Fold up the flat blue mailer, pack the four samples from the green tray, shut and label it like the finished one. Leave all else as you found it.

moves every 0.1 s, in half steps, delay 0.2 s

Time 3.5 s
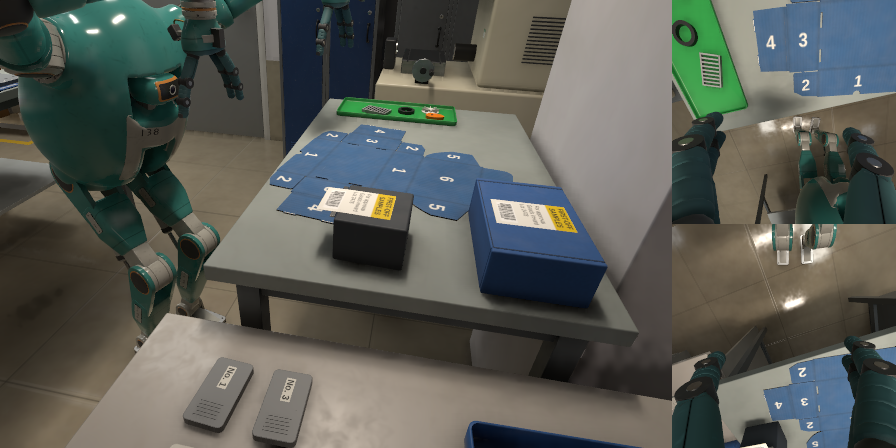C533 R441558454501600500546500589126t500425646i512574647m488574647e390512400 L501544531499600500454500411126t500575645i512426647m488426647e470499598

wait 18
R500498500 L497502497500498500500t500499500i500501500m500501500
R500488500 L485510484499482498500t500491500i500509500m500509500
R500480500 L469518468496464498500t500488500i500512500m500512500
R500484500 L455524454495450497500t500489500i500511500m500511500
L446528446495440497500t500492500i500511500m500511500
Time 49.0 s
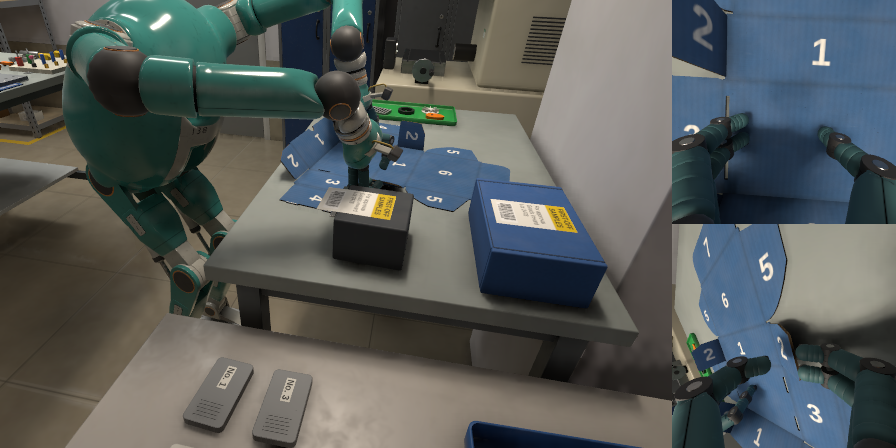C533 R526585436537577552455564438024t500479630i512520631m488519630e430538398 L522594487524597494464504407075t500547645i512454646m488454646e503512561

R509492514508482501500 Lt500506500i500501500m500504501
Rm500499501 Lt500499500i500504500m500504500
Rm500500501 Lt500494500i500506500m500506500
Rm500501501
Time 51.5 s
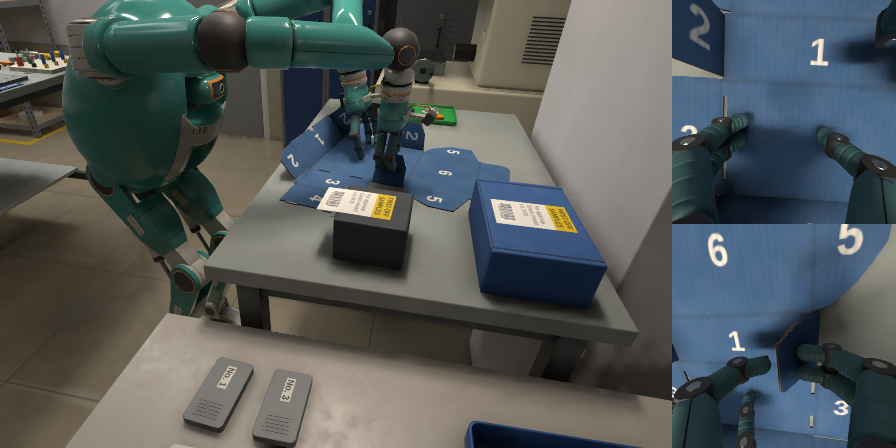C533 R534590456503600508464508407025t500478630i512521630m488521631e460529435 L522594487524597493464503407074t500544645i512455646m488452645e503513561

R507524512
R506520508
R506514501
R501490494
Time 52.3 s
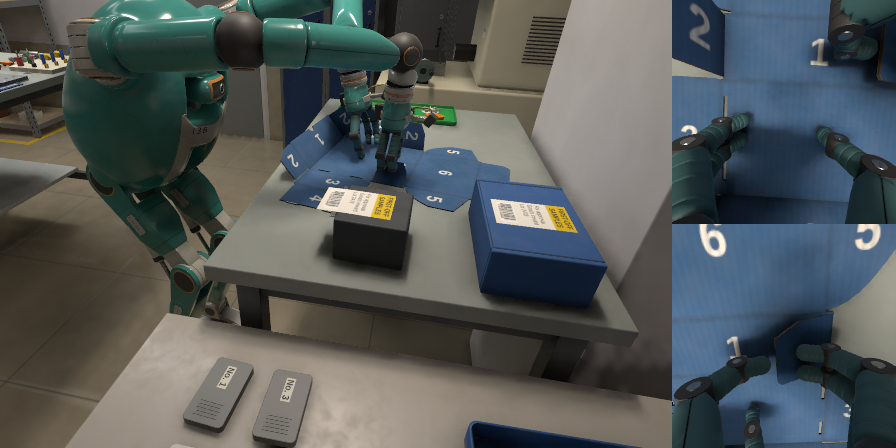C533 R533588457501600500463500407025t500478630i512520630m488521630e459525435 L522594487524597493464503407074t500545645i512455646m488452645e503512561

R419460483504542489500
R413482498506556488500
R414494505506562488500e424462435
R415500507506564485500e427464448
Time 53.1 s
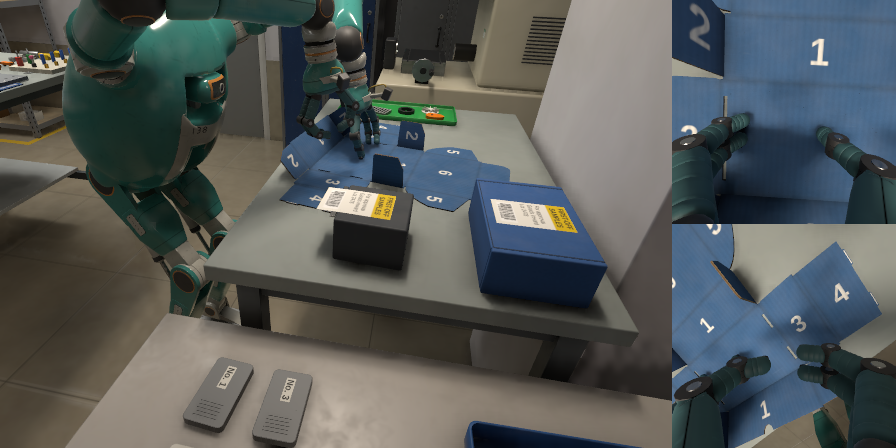C533 R497573453521598497412517456025t500478630i512520630m488521630e427507405 L522594487524597493464503407074t500545645i512455646m488452645e503512561

R419524511506556488500
R430540513505544491500e484500493
R455550511502524496500e502504499
R476548509e513508503
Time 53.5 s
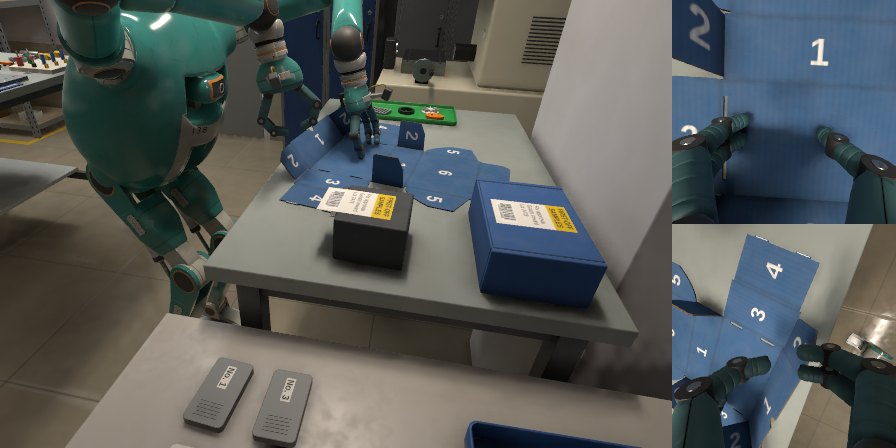C533 R478576456529595490404529498025t500478630i512520630m488521630e420505401 L522594487524597493464503407074t500545645i512455646m488452645e503512561

R493530503e510510500
Re503502500
R503502497
hold
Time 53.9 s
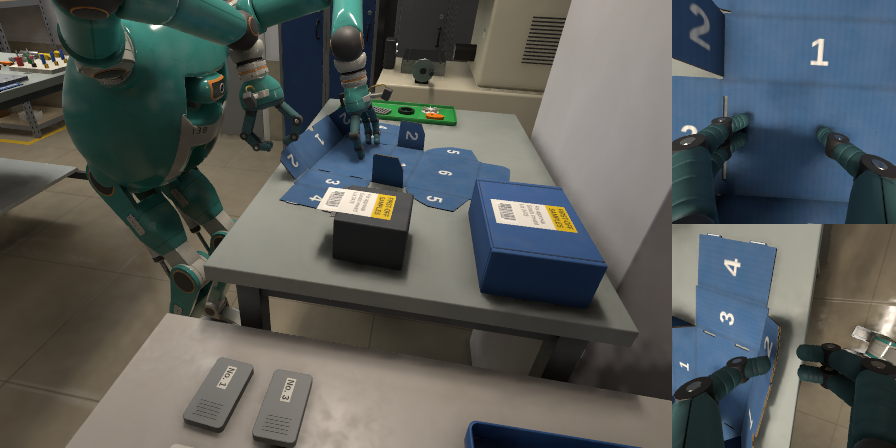C533 R473584457530595488405530505025t500478630i512520630m488521630e421507401 L522594487524597493464503407074t500545645i512455646m488452645e503512561

hold
R513514494 L501532504
R524526491 L501530504
R527530489
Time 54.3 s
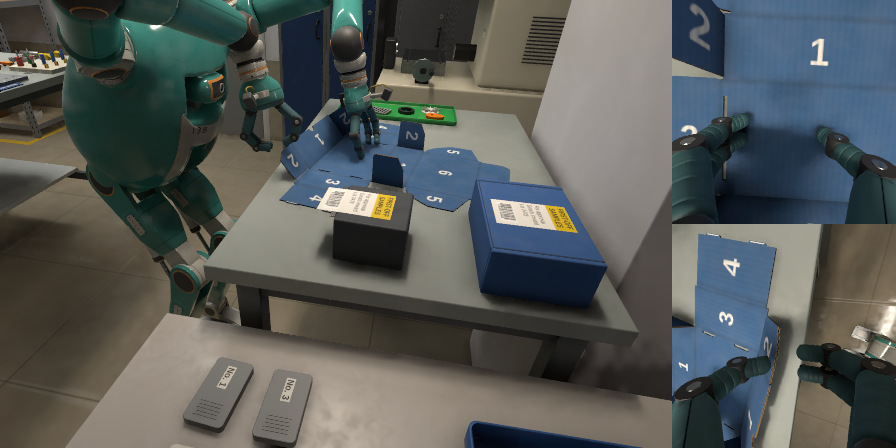C533 R474585457530595488405530505025t500478630i512520630m488521630e422507401 L522594487524597493464503407074t500545645i512455646m488452645e503512561

R527530489
R525530490
R527524491498496501500
R534504491495476507500
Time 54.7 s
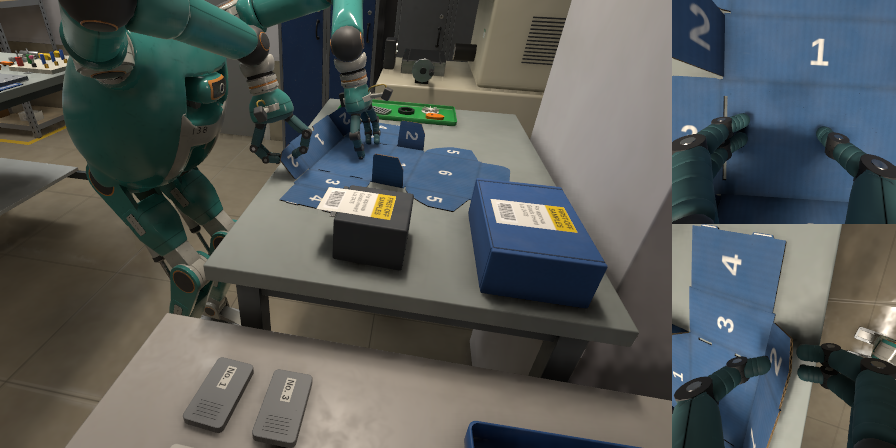C533 R479591455529595488405530504025t500478630i512520630m488521630e425511402 L522594487524597494464503407074t500545645i512455646m488452645e503512561

R539482491489452512500
R543476499487436516500
R543480509487430516500e521486519
R534486514496438508500
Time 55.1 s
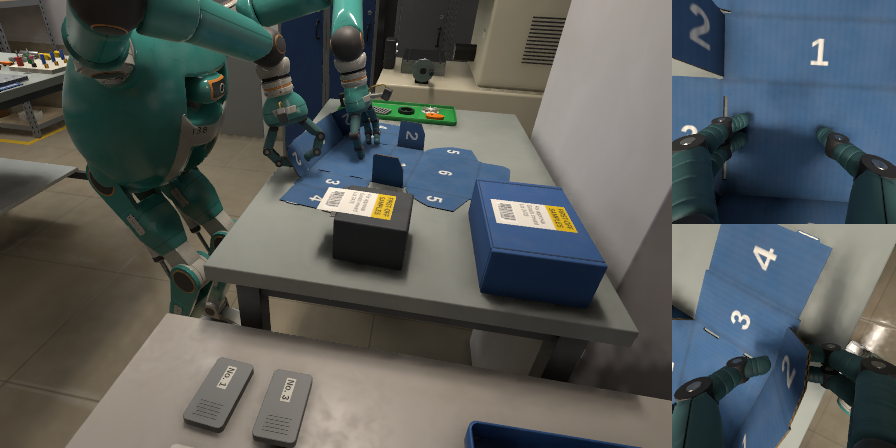C533 R486589454525596490406521472025t500478630i512521631m488521630e428511403 L522594487524597494464503407074t500545645i512455646m488452645e503512561

R524490514506448501500
R518492513510452500500
R520494515512452498500
R524496524516444495500
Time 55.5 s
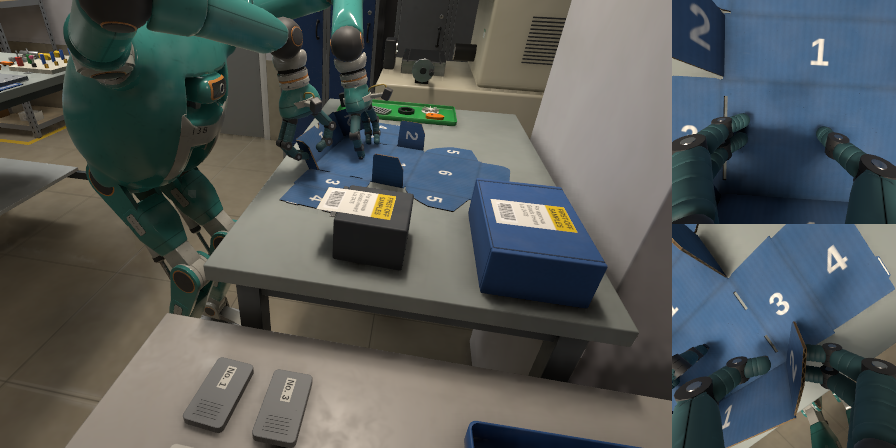C533 R492586457524597502426519436025t500478630i512521631m488521630e428511404 L522594487524597494464503407074t500544645i512455646m488452645e503512561

R529498533522438490500
R528502534530452489500
R526508533532474492500m500498500
R521514532534494498500e501530492
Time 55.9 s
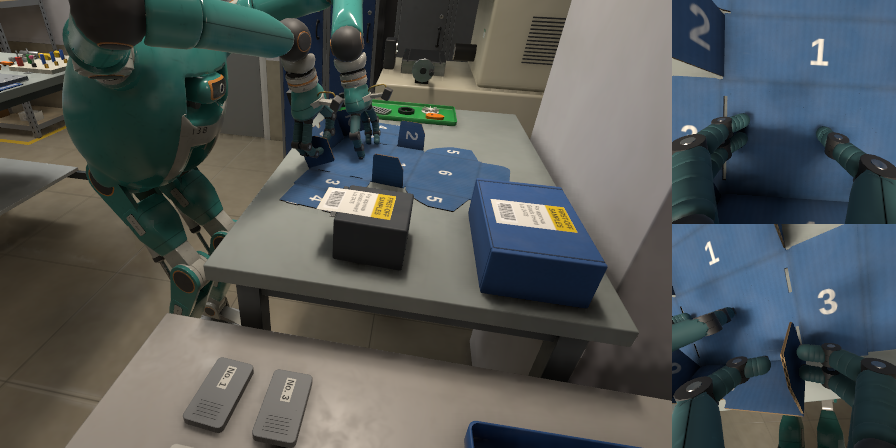C533 R497585464524593527458535417026t500478630i512520631m488522631e427518400 L522594487524597494464503407074t500544645i512455646m488452645e503512561

R516516533537508504500m500497500
R508520529533514509500
R502520524527516511500
R497514518518510506500m500499500
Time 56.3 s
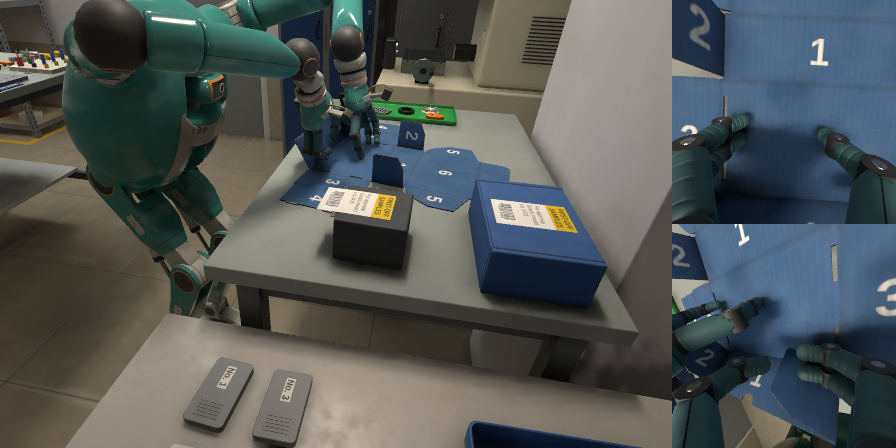C533 R500587472524584550456555429025t500478630i512520631m488520631e428525399 L522594487524597494464503407074t500545645i512455646m488452645e503512561

R494510512508504504500
R498508507
R500500503
R502470499
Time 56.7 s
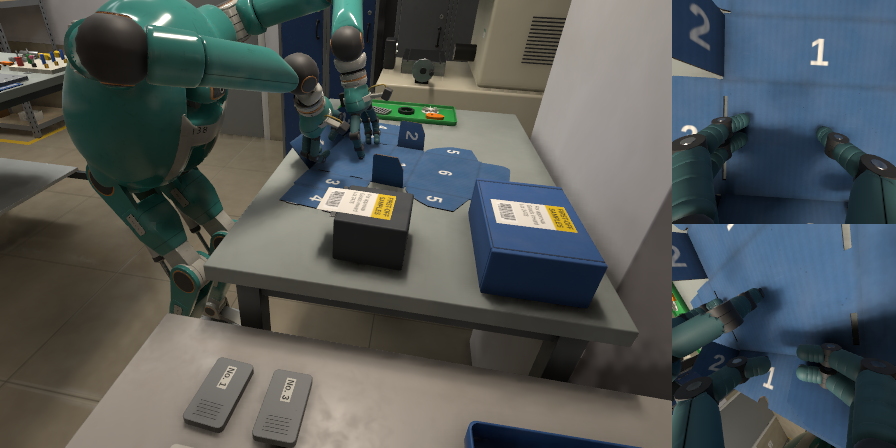C533 R499589475523580555450559436024t500478630i512520631m488519631e428527398 L522594487524597494464503407074t500544645i512455646m488452645e503512561

R502436496
R501412482494492499500m500501500
R498410463487482500500
R494442435474468500500e491466505
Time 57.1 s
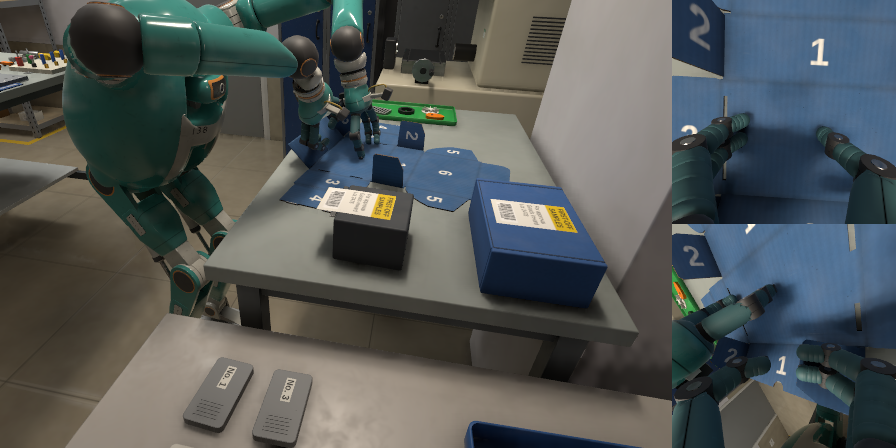C533 R498577474522581554452558434024t500478630i512520631m488519631e426522398 L522594487524597494464503407074t500545645i512455646m488452645e503512561

R490484411463456502500e498474507
R486508400460450501500
R487516398460450501500
R484530395464456503500
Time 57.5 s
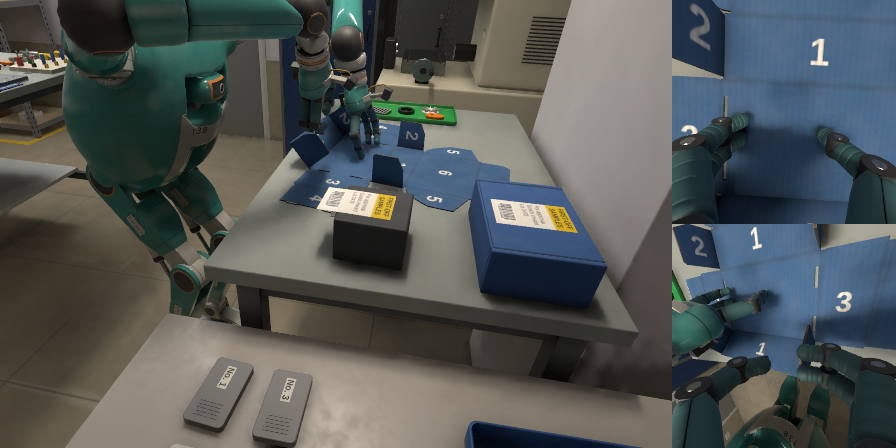C533 R495570456508592538476538411024t500478630i512520631m488520631e424517399 L522594487524597494464503407074t500545645i512455646m488452645e503512561

R485544396471466503500
R488564399483480501500
R491574409493492501500e474524480
R495578427e479526484
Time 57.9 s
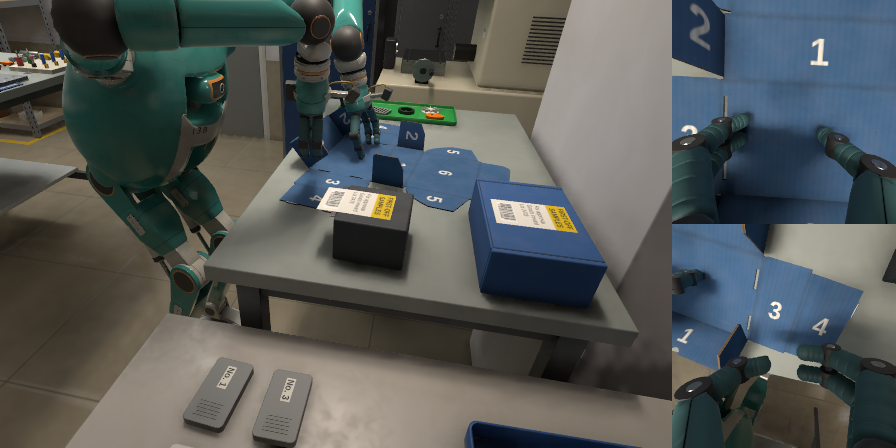C533 R491579433500598519500519402024t500478630i512520631m488520631e421520396 L522594487524597493464503407074t500545645i512455646m488452645e503512561

R497574448e488524489
R499564470
R502546490
R502526499
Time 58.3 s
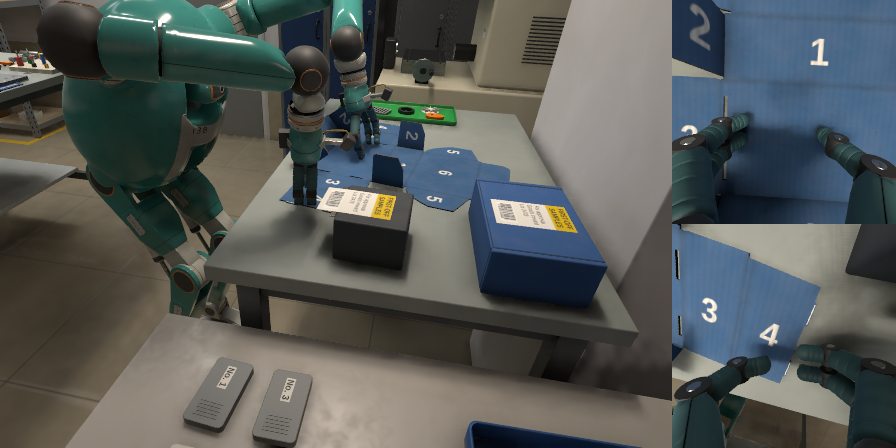C533 R490594421500598518501518402024t500478630i512520631m488520631e419525394 L522594487524597494464503407074t500545645i512455646m488452645e503512561

R503510500
Ri500501500
Ri500501501
Rm500501501
R505504506 L501534504
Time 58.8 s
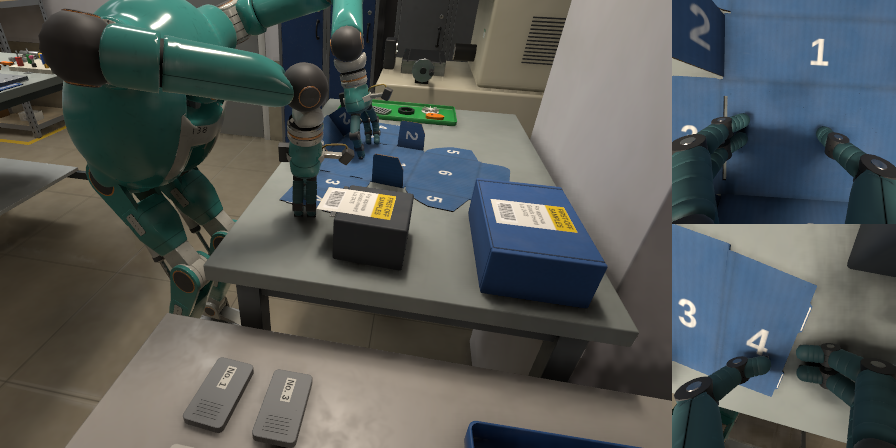C533 R490597421500598517500517402024t500478630i512520630m488520630e419527394 L522594487524597494464503407074t500545645i512455646m488452645e503512561

R507504512500500500500 L501536504
R508504517500500497500i500501501m500501501
R510504515501500494500
R509502511501498486500
R508500509501500473500m500501500
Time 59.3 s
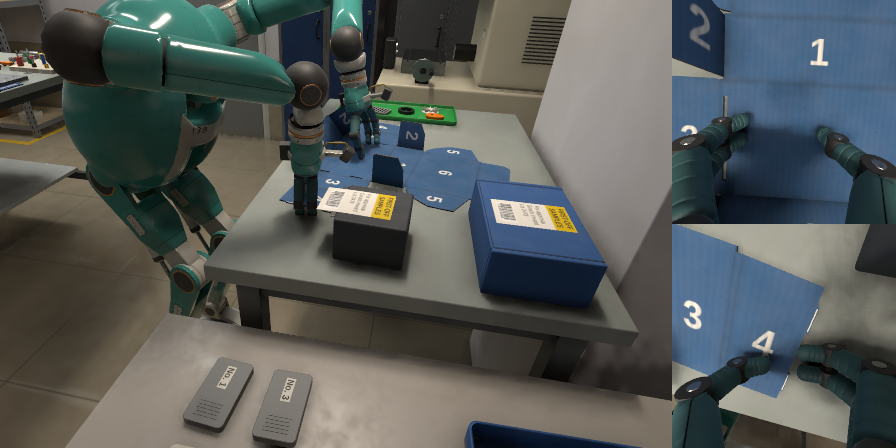C533 R490597422502599517500517401026t500478630i512523631m488520631e419526394 L522594486524597493464503407074t500544645i512455646m488451645e503512561

R506500508504504466500i500495499m500501500
R508498507505512465500
R512498508504532476500i500492498
R518498509506550488500i500491497
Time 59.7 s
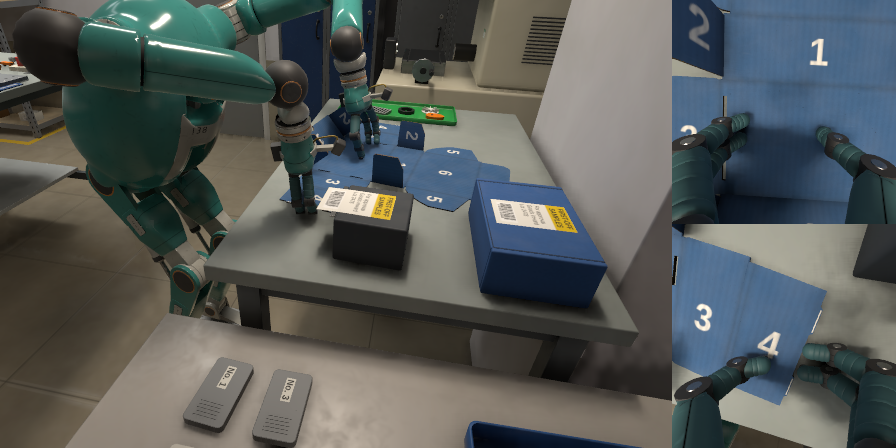C533 R491596423522596517501517401028t500478630i512526633m488520630e408526390 L522594486524597493464503407074t500544645i512455646m488451645e503512561

R518498506508556494500i500491497m500501501
R515498503509556495500i500490497e501494502
R513496500517548492500i500491497m500498501e493490501
R510492500524538488500e475498495
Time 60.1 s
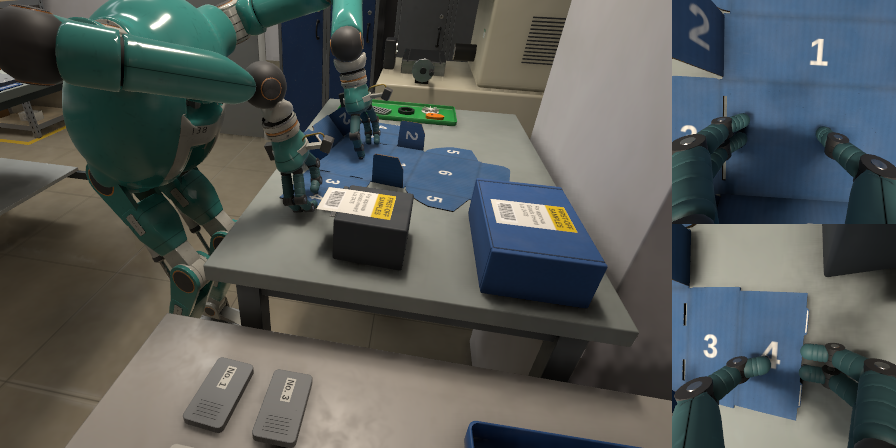C533 R493596423535593509467521408027t500478630i512523632m488523631e406525390 L522594486524597493464503407074t500544645i512455646m488451645e503513561

R507488499538522490500i500493496m500496500e461506490
R506484501551506493500m500495500
R508478501554496497500i500503501m500492499
R509474505551490503500i500505503m500491498
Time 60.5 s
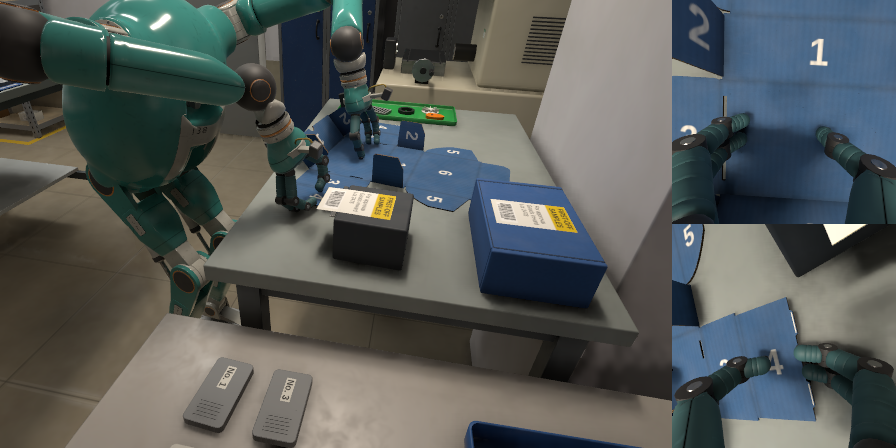C533 R494593422544588520449542425025t500478630i512515629m488526632e399525388 L522594486524597493464503407074t500544645i512455646m488451645e503512561

R514470514538484505500i500505502m500490497
R516468523525480505500i500503501m500490497
R517474530519476505500
R515482531517472502500i500503502m500492498
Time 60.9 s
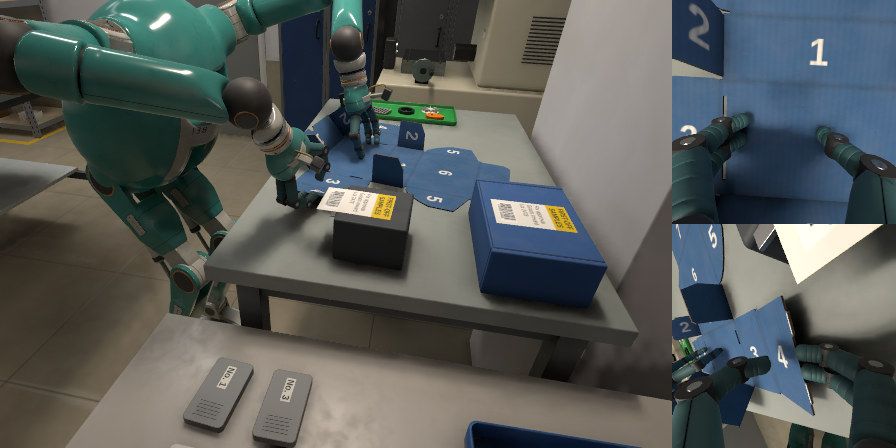C533 R495587424538578550454563437025t500479630i512519630m488523631e400529388 L522594486524597493464503407074t500544645i512455646m488451645e503512561

R512494524511480501500i500504503
Ri500506505
Ri500508506m500496499
Ri500509507m500497500
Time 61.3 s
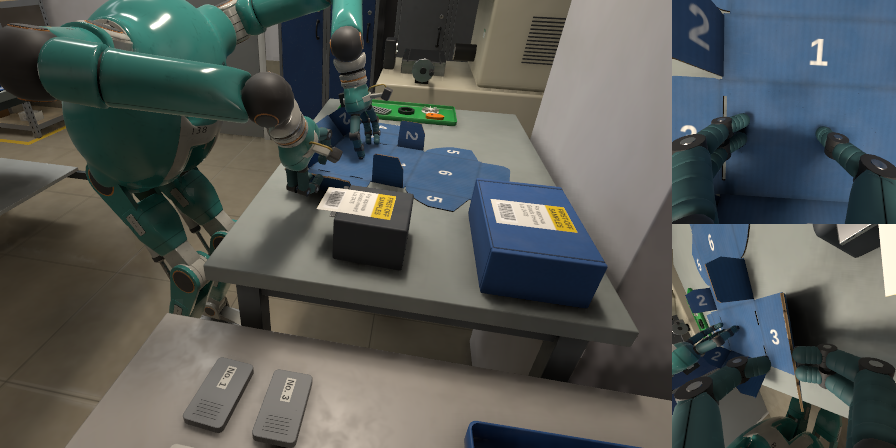C533 R496582428528574561462568437021t500479630i512516626m488518630e405531388 L522594486524597493464503407074t500544645i512455646m488451645e503512561

Ri500504503m500499500
Ri500499499
R504500502502498499500m500501500
R505498509507488489500i500498498m500502500
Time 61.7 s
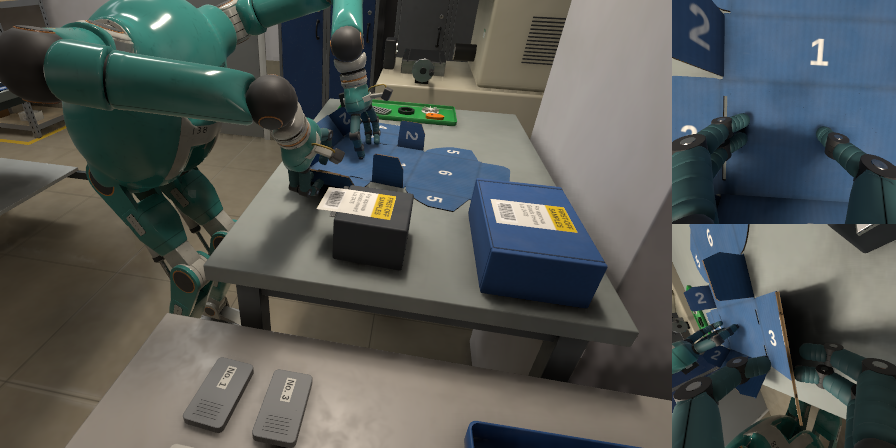C533 R496583429528573562462568437024t500479630i512523633m488516630e406531388 L522594487524597493464503407074t500544645i512455646m488451645e503512561

R507500515512480483500m500502500
R507508512507486489500m500502501
R506512508500494497500
R507500512500498500500
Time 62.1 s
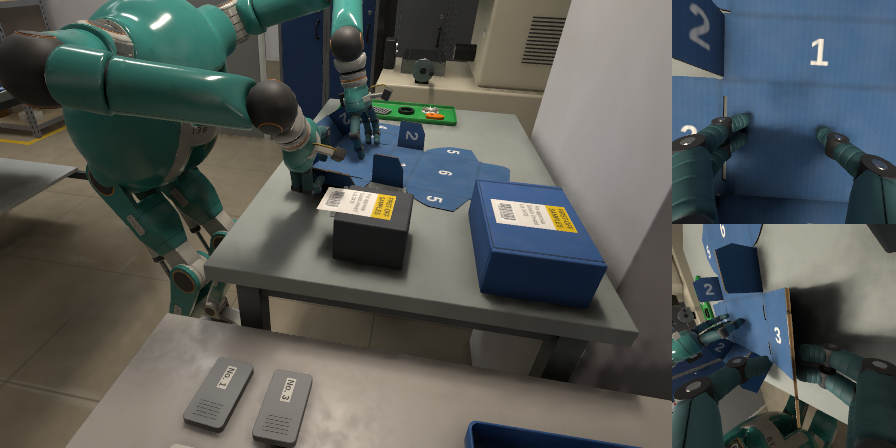C533 R496583431528568568474574438025t500478630i512521630m488519630e407534388 L522594486524597493464503407074t500544645i512455646m488451645e503512561

R511484520502500499500
R512474521502502496500
R511474520499502496500
R511474517498500494500e501482502
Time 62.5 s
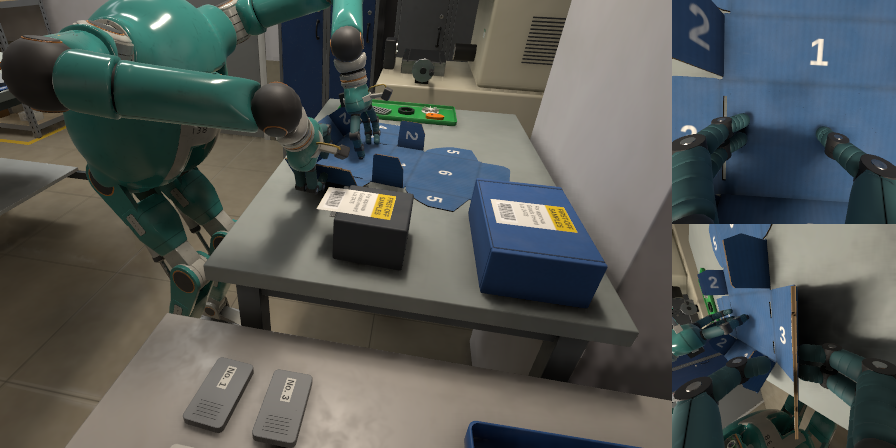C533 R498581435528567569476574437025t500478630i512521630m488521631e408533389 L522594486524597493464503407074t500544645i512455646m488451645e503512561

R511474517498500494500
R512474521498500494500m500500499
R514472527497500493500
R515472531497500493500
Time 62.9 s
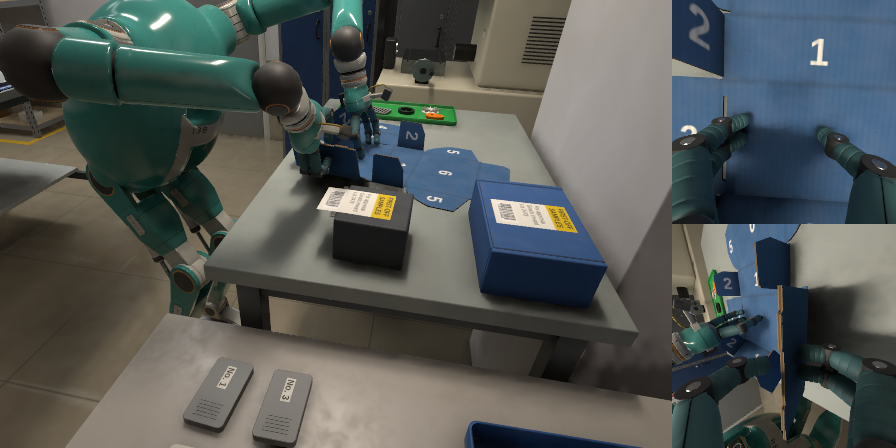C533 R499575439531567568479574436025t500478630i512521630m488521631e408530389 L522594486524597493464503407074t500544645i512455646m488451645e503512561

R515472531498500491500
R518478535497500490500i500499500m500499500
R517482540497500490500
R520484543497500490500
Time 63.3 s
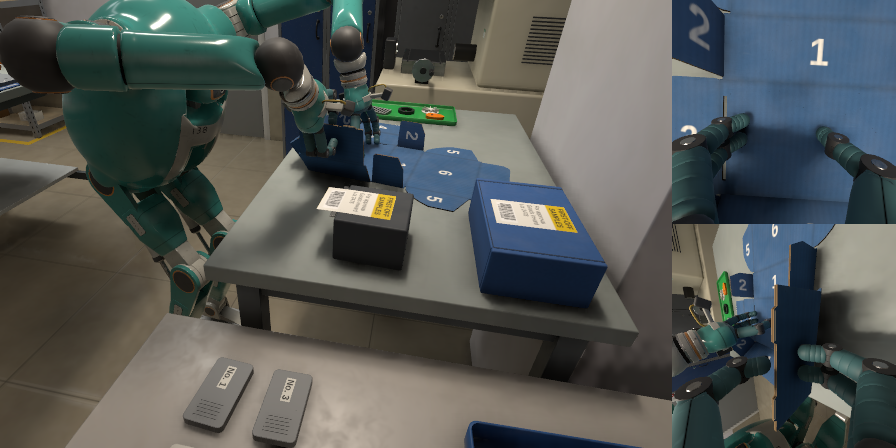C533 R502568446536566566484574434026t500478630i512521630m488521630e409528390 L522594486524597493464503407074t500544645i512455646m488451645e503512561

R521486542495500491500
R520492541499500493500
R519502539502498493500
R517506537503498495500m500499500e519500508
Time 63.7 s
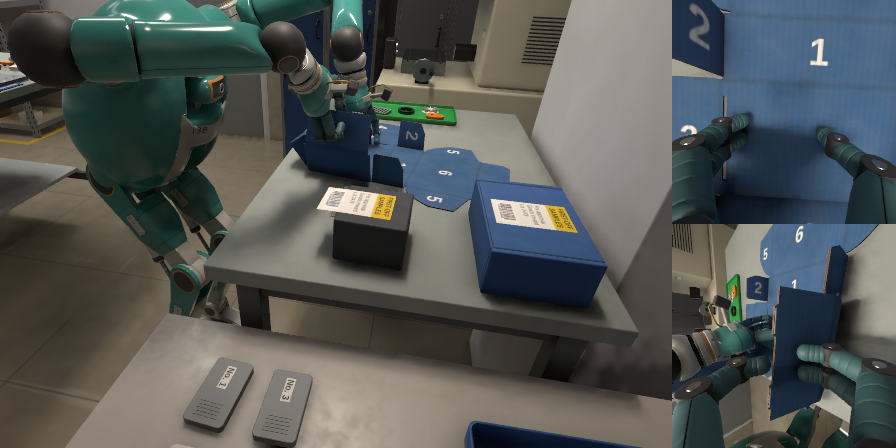C533 R505564455541565564490573432025t500478630i512521630m488521630e413526391 L522594486524597493464503407074t500544645i512455646m488451645e503512561

R516502533500500497500e522490511
R514482511483504511500
R516462485465508526500
R529456463451510535500
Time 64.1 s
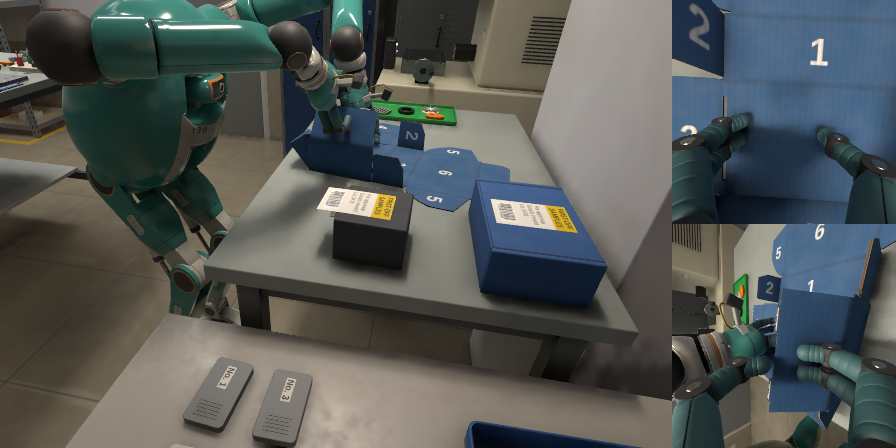C533 R508564463541565564492572431025t500478630i512520630m488520630e418523394 L522594486524597493464503407074t500544645i512455646m488451645e503512561

R544464449446512538500
R562486443451510535500m500500501
R573510438455508531500
R573544447460506524500
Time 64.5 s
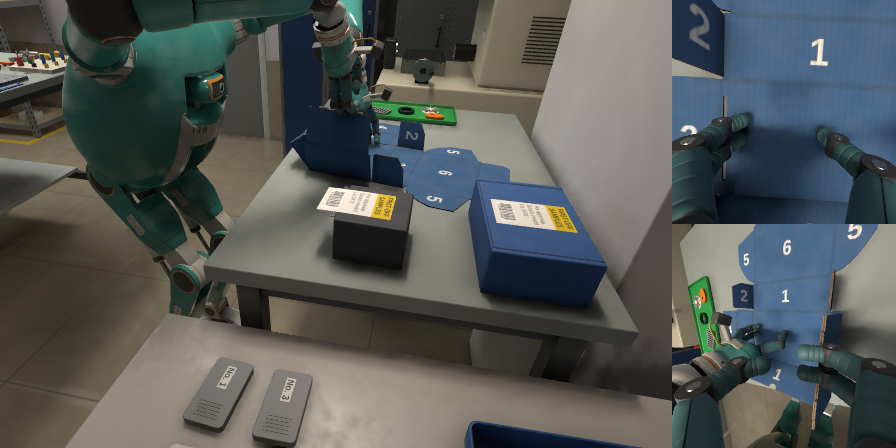C533 R515555454526591533471540413025t500478630i512520630m488520630e435511408 L522594487524597493464503407074t500544645i512455646m488451645e503512561

R564584461464504519500
R548608477470502514500e563542562
R534614488479500509500m500500499e544546542
R521598494488500504500e525540521
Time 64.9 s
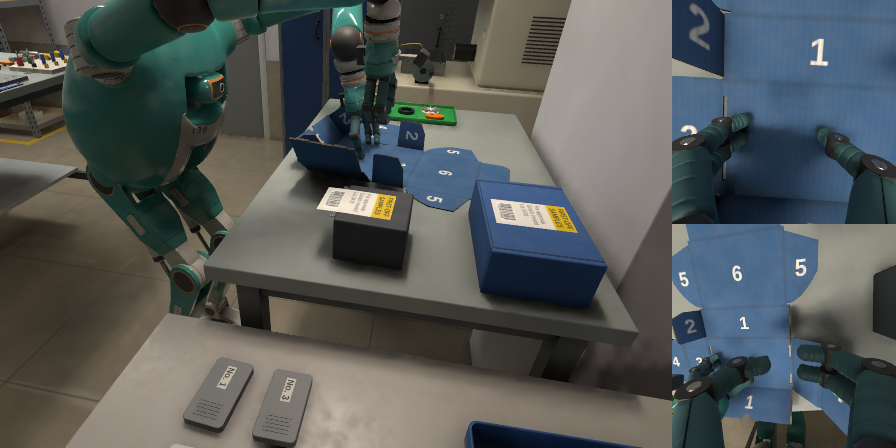C533 R528568444510599505464508407025t500478630i512520630m488520631e452516425 L522594486524597493464503407074t500544645i512455646m488451645e503512561

R510578497
R504552499
hold
R503506497
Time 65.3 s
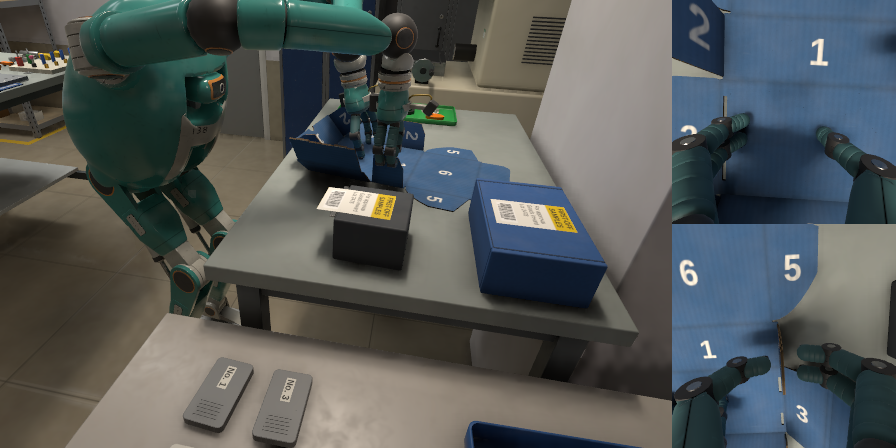C533 R532586443507600497463500407025t500478630i512520630m488520630e456523428 L522594486524597493464503407074t500544645i512455646m488451645e503512561

hold
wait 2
Rt500504499i500496500m500496500
Rt500505499i500495500
Ri500495500m500495500
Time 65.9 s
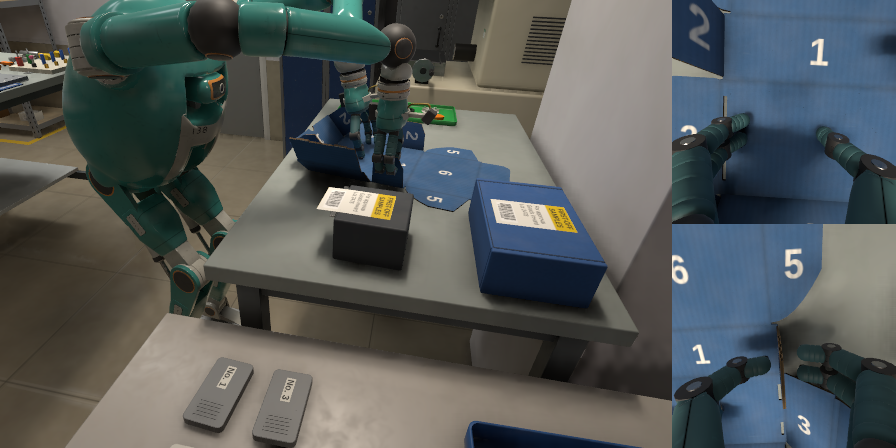C533 R532587443507600497463500407025t500478630i512520630m488520630e455523428 L522594487524597493464503407074t500544645i512455646m488451645e503512561

Rt500503500i500495500m500495500
Rt500503500i500495500m500495500
Ri500495500m500495500
Rt500503500i500495500m500495500
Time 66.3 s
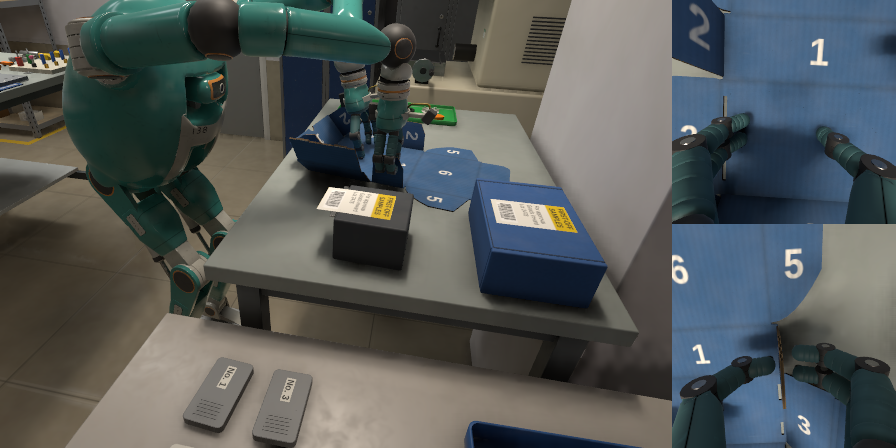C533 R532587443507600497463500407014t500484629i512514630m488514630e455523428 L522594487524597493464503407074t500544645i512455646m488451645e503512561

Rt500504500i500495500m500495500
Rt500504500i500495500m500495500
Rt500504500i500495500m500495500
Rt500504500
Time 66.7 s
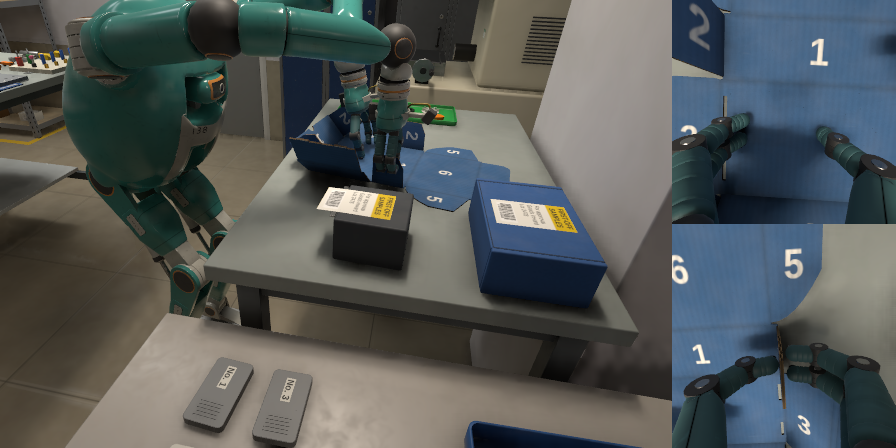C533 R532587443507600497463500407004t500487629i512508631m488508630e455523428 L522594486524597493464503407074t500544645i512455646m488451645e503512561

Rt500501499i500499499m500499499
Rt500504496i500496497m500497497
Rt500508494i500494495m500494495
R503504500i500493495
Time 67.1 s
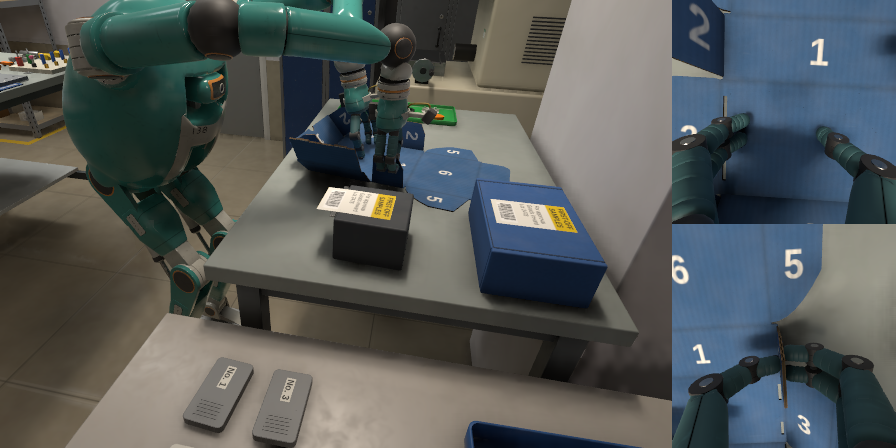C533 R532587443507600498463500407000t500489629i512506631m488506630e455523428 L522594486524597493464503407074t500544645i512455646m488451645e503512561

R505502503t500509495i500493496m500493497
R506502508
R501498507497500497500
R492492506497500493500
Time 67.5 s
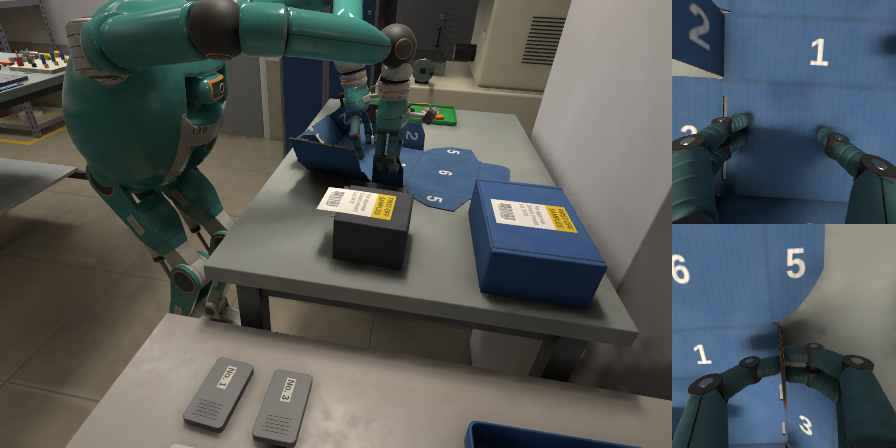C533 R532587444507600498463500407000t500490629i512505630m488505630e456523429 L522594486524597493464503407074t500544645i512455646m488451645e503512561

R482488507494500487500
R475488510493500482500
R470490514495500481500
R467492514495500484500
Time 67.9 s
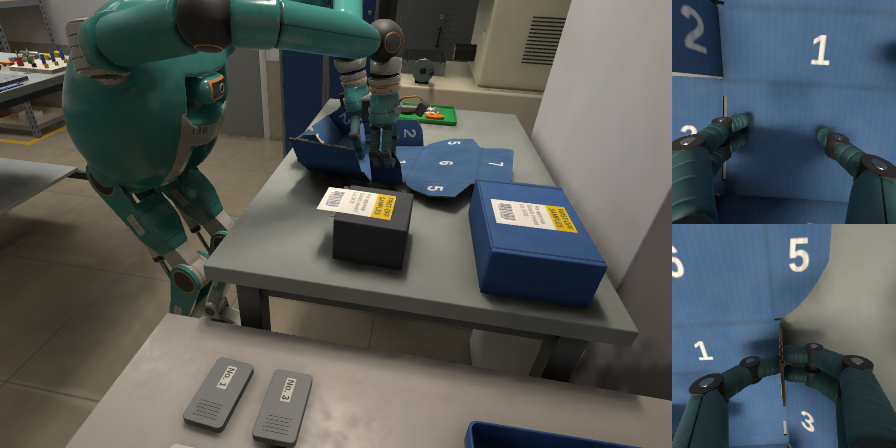C533 R529585445517598493463500407000t500490629i512505630m488506631e450518422 L522594486524597493464503407074t500544645i512455646m488451645e503512561

R466498515493500485500
R467502516495500484500i500494497m500492494
R466508515493500482500
R467512514491498479500
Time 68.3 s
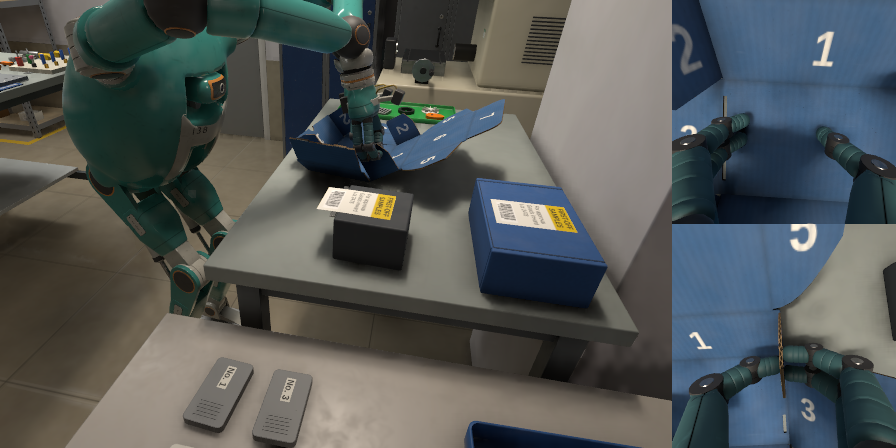C533 R522583448530595488463500407000t500490629i512505629m488506631e443513416 L522594486524597493464503407074t500544645i512455646m488451645e503512561

R470516514492498478500
R472520513494500479500e485490491
R476522512493500485500
R482520509496500488500
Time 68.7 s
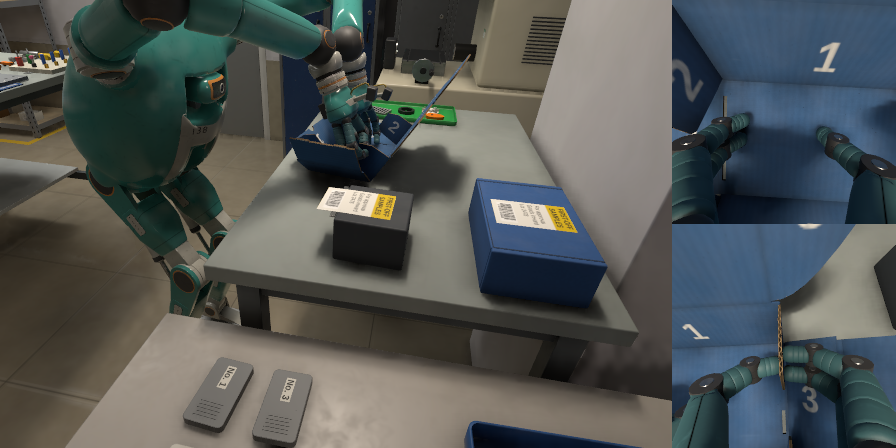C533 R516585450546587482463500407000t500490629i512505629m488505631e438510412 L522594486524597493464503407074t500544645i512455646m488451645e503513561

R487518506497500490500
R491516505497498493500
Ri500494498
R498508501
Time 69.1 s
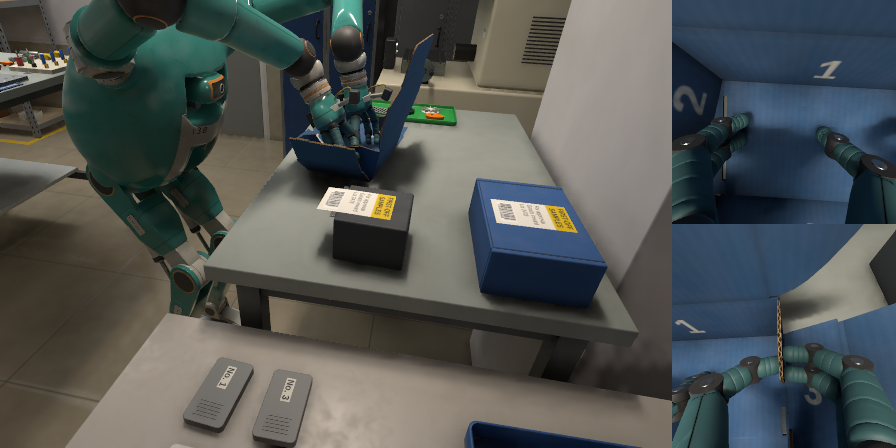C533 R513588452554582479463500407000t500490629i512506629m488505631e438510412 L522594486524597493464503407074t500544645i512455646m488451645e503513561

hold
hold
L499502506
L498466507
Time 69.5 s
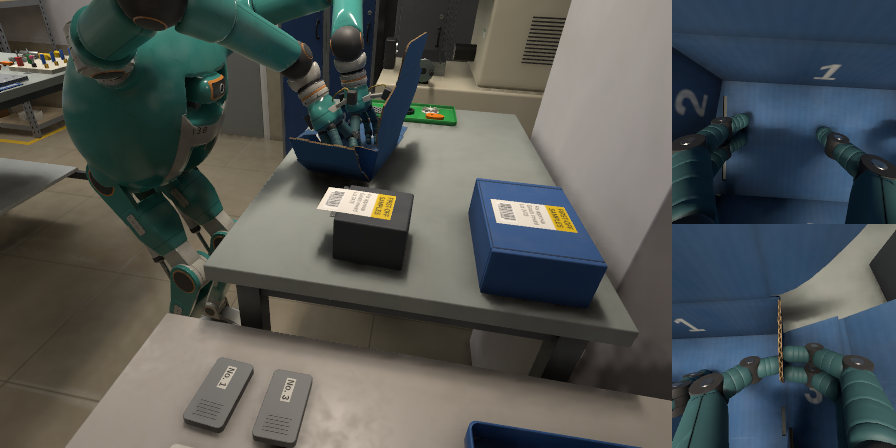C533 R513588452554581479463500407000t500490629i512506629m488505631e438510411 L522594486524597493464503407074t500544645i512455646m488451645e503513561

L498420504502498499500t500501500
L496390511496494501500t500501500i500499500e483446527
L500402536486482511500e488454564
L508428561475468520500
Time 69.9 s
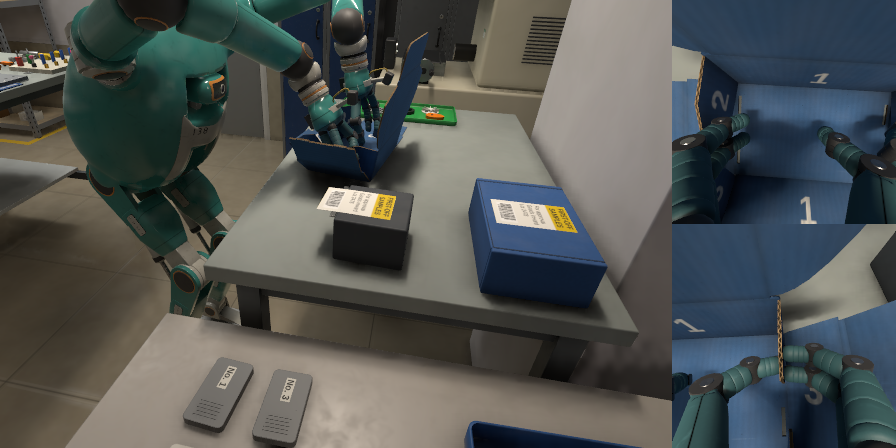C533 R513588452554582479464500407000t500490629i512506630m488505630e438510411 L521579488523597494466503406075t500547646i512455646m488454646e501505565

L512460575468460524500
L513480580465456526500
L513490580463456527500
L513492577463456527500
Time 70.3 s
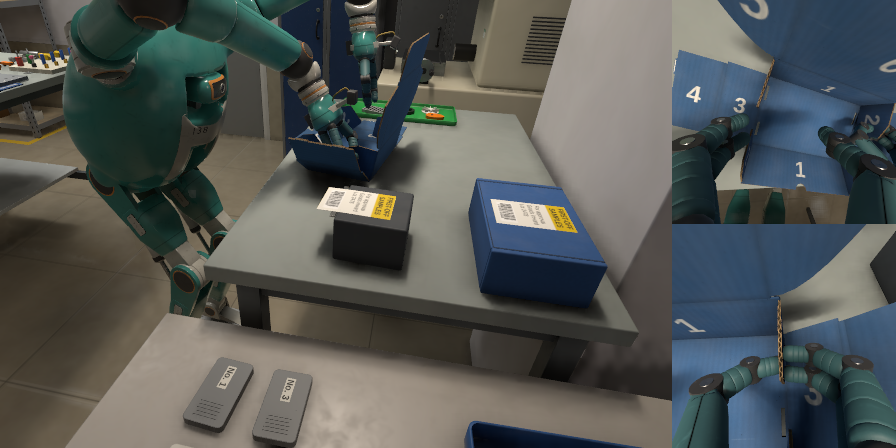C533 R513588452554582479464500407000t500490629i512506630m488505630e438510411 L523568503511597476495477403075t500547646i512454646m488454646e499504590

L514496568467456532500
L515502557472458538500
L517508540476462543500
L517514525479464548500
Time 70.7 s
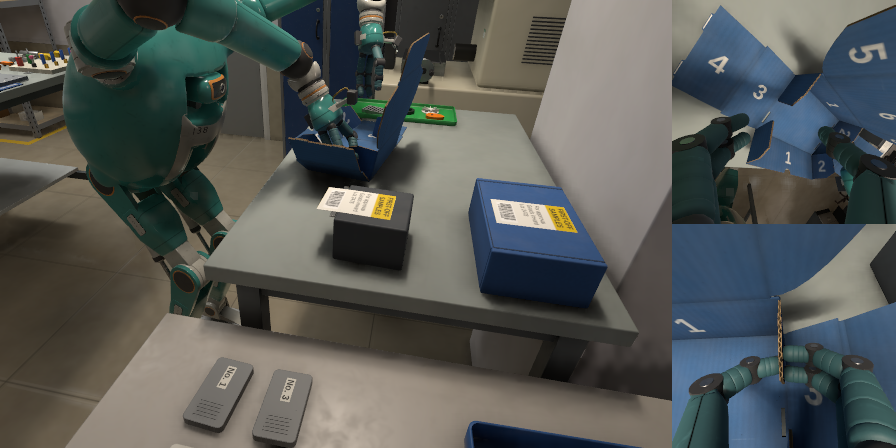C533 R513588452554582479464500407000t500490629i512506630m488505630e438510411 L525566518500589454535457417075t500547646i512454646m488454646e494511612

L517520512482468551500e503522507
L519522508483470552500
L518522506483470552500
L517522505483470552500
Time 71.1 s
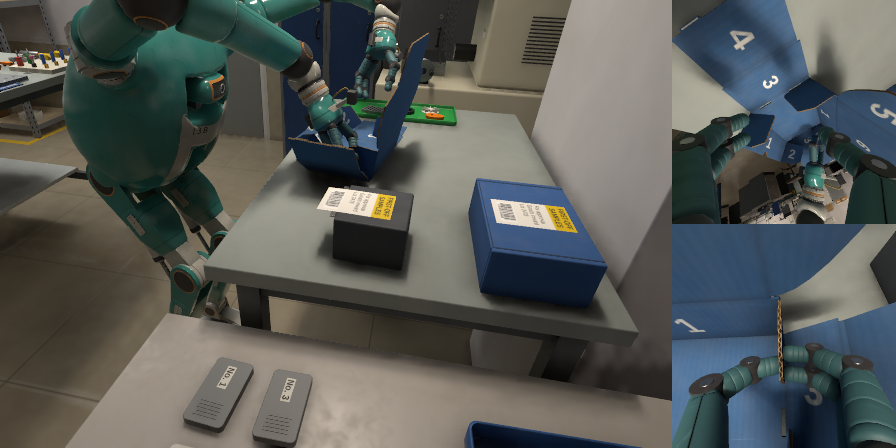C533 R513588452554582479464500407000t500490629i512506630m488505630e438510411 L529570521482578439570467436075t500547646i512454646m488454646e494517616

L515522506483472549500
L514520504485476545500
L510516502488480536500
L507512502492486525500
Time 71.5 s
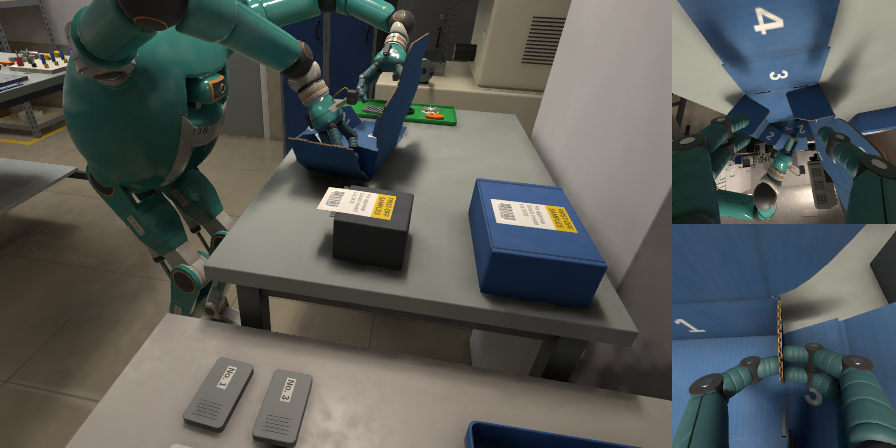C533 R513588452554582479464500407000t500490629i512506630m488505630e438510411 L532573522470560426590491457075t500547646i512454646m488454646e496524616

Ri500495498m500492494 L504506502496492514500
hold
hold
hold
